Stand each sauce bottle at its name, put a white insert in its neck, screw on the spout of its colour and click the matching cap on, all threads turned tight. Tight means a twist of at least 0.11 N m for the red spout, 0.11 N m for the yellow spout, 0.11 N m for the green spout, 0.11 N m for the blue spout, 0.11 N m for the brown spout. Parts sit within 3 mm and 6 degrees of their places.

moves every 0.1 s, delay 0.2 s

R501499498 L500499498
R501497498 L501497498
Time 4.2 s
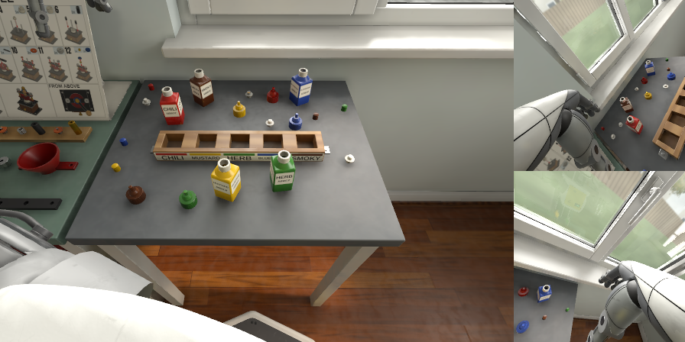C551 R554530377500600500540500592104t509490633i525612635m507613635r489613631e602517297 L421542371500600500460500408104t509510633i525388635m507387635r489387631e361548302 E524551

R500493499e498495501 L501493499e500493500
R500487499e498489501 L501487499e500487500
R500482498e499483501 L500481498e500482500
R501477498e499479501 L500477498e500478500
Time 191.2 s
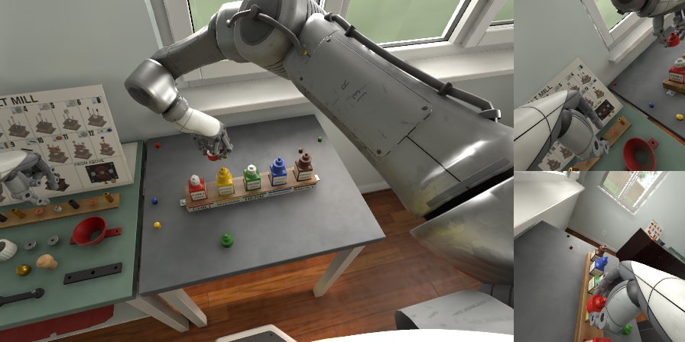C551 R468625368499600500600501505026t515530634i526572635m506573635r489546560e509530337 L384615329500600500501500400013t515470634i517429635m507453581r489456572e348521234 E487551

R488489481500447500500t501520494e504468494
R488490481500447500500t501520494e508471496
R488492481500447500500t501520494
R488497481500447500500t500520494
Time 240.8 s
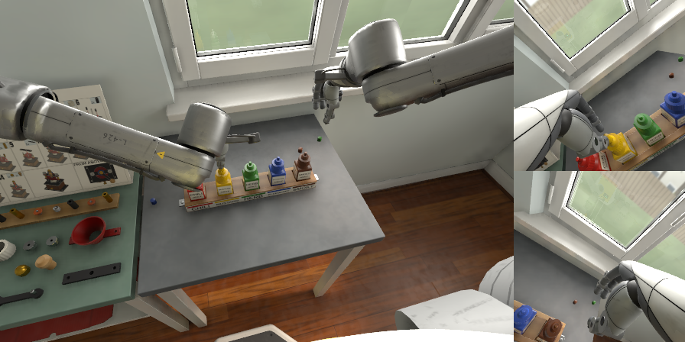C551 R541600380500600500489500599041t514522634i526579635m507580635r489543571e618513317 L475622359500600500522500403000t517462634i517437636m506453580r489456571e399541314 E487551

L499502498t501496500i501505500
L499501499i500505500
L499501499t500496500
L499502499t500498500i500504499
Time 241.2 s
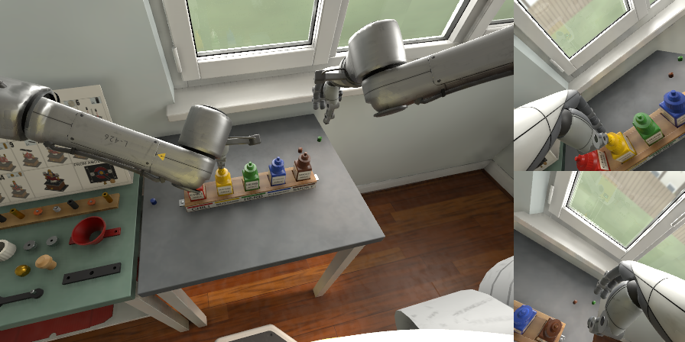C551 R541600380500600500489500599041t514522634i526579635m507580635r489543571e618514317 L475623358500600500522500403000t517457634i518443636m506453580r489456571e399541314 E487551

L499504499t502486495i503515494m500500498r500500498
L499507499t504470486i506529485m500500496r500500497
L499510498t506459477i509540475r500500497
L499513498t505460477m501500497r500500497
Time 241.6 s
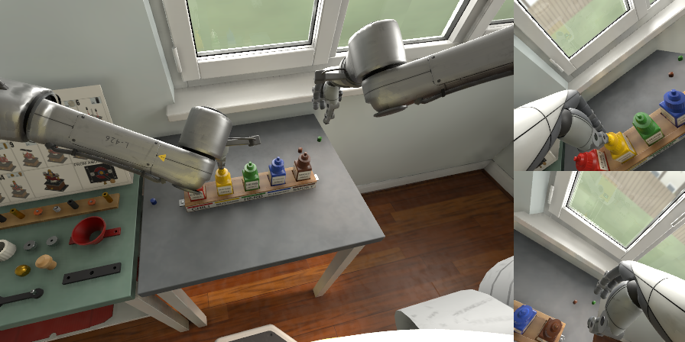C551 R541600380500600500489500599041t514522634i526579635m507580635r489543571e618514317 L475624359500600501522501403000t517456634i519445635m506453578r489456570e399542314 E487551

L499515498t505461478m501500497r500500497
L498517498t505461478m500500497r500500497
L499518498t505461478m500500497r500500497
L499519498t505461478m500500497r500499497
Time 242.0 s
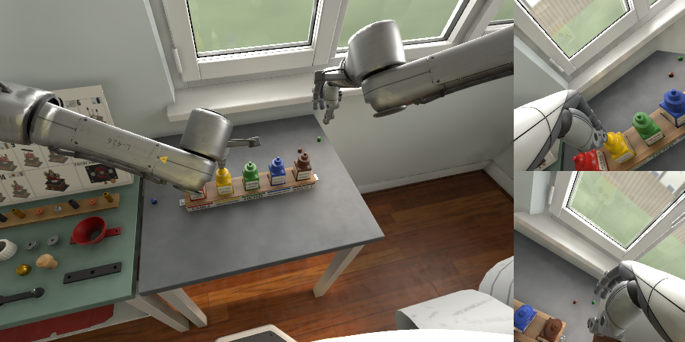C551 R541600381500600500489500599041t514522634i526579635m507580635r489543571e618514318 L475625360500600502522502403000t518455634i518445635m507453574r489456566e400543315 E487551

Lt505461478m500500497r500499497
L498520498t505461478m500500497r500499497
Lt505461478m500499497r500499498
Lt505461478i509540475
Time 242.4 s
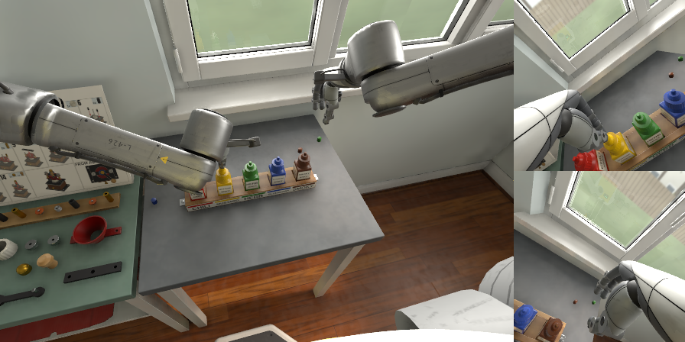C551 R541600381500600500489500599041t514522634i526579635m507580635r489543571e618514319 L475625360500600502522502403000t518455634i518445635m507453570r489455562e399544316 E487551

L499517498t505461478m500499498r500498499
L499511498t505461478
L499503498t505461478e500498501
L499496498t505461478e499494500
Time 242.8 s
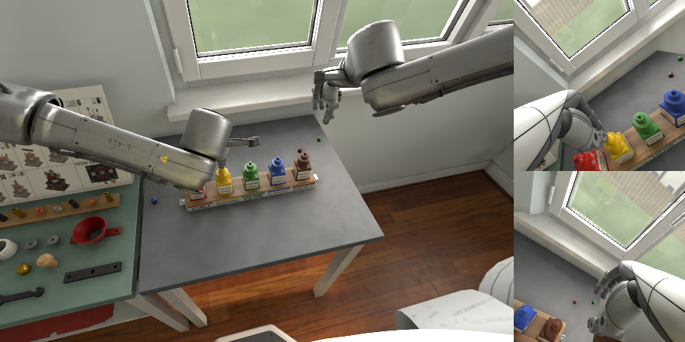C551 R541600381500600500489500599041t514522634i526579635m507580635r489543571e618514319 L475624360500600501522501403000t518455634i518445635m507452568r489453560e399543315 E487551

L496491500t505461478e499490499
L489488506500498500500t505464480i508537477e494491497
L479489514500497499500t504466481i508536478m500500501e487492493
L467499523500496499500t502479490i504522489m500501504r500502503e483498491
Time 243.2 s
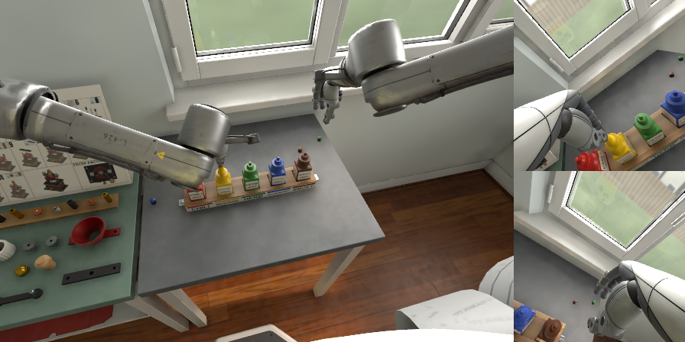C551 R541600380500600500489500599041t514522634i526579635m507580635r489543571e618514317 L474622360500600500523500403000t518454634i518445635m507452567r489453560e398540313 E487551

L458507530500496500500t499501498i500498498m500501509r500503507
L454510534500495500500t498514500i498484500m500499508r500501508
L454513534500495500500t498514501i498484500m500500507r500502507
L454511534501494500500m500500502r500501505e488509493
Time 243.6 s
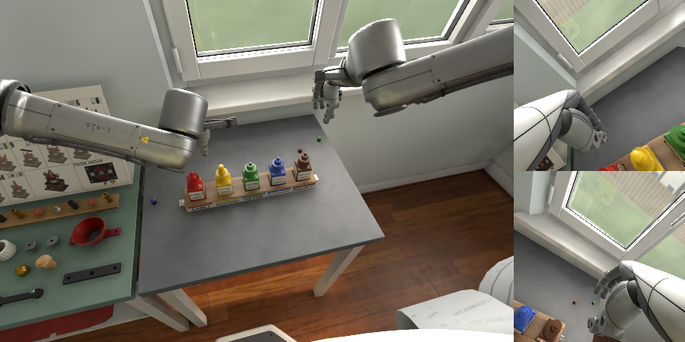C551 R541600380500600500489500599041t514522634i526579635m507580635r489543571e618514317 L459624372500600499529499404000t517458633i518442634m507452575r489456566e391540309 E487551

L455510533501495500500m500500502e492508495
L454510533501495500500m500500502e496508497
L454510534501495500500t500501500
L455511534501494500500
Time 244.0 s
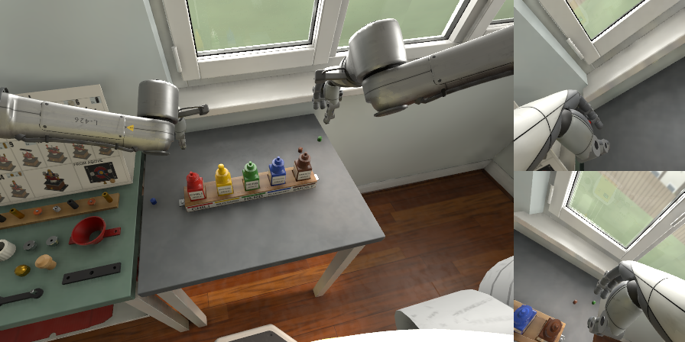C551 R541600380500600500489500599041t514522634i526579635m507580635r489543571e618514317 L440629386500600499536499407013t515469634i517429635m507452579r489457571e387543307 E487551

L455513533501494500500m500501501
L456512533501495500500e507516505
L458517531501495501500e512519507
L465527526502496501500e516526509
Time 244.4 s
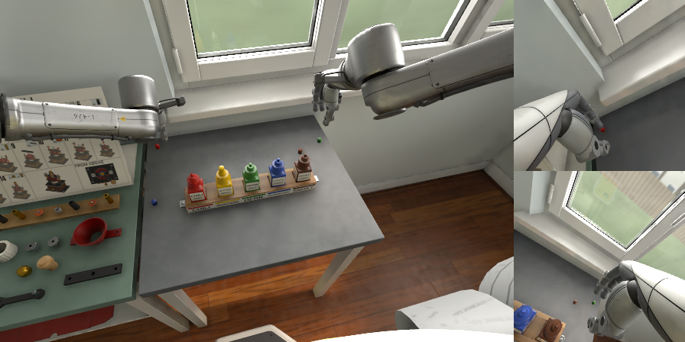C551 R541600380500600500489500599041t514522634i526579635m507580635r489543571e618514317 L422634400501600498543498410013t515470634i517429635m507453580r489457571e387548307 E487551

L474536519502497501500
L485538510
L495531503501499500500
L500517500
